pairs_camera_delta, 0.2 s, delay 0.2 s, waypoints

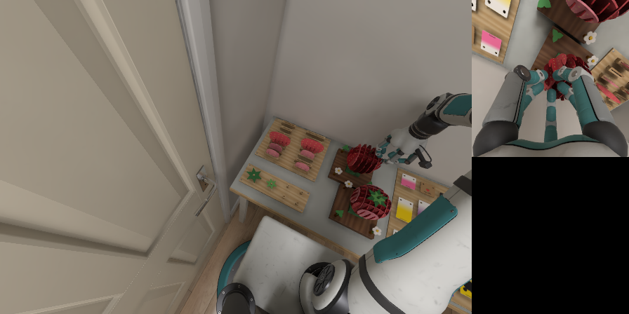R 571 -3 755, 0 50 87, -61 -69 40, 27, tips 0 -21 146, 19 -6 146, 12 17 147, -11 20 148, -20 -6 146. Base. Camera 831, 0 -50 -87

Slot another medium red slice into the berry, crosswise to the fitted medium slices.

position x=-44 y=-36 z=-18 rotation rx=+0.0 ry=+7.9 rz=+13.5 grip=-1 thumb thumb_x=+0 thumb_y=+1 thumb_z=+0 index index_x=-1 index_y=+0 index_z=+0 middle middle_x=-1 middle_y=-1 middle_z=-1 ring ring_x=-1 ring_y=-2 ring_z=-1 little little_x=+0 little_y=+1 little_z=+0 | base forward=+0 left=+0 turn_left=+0.0
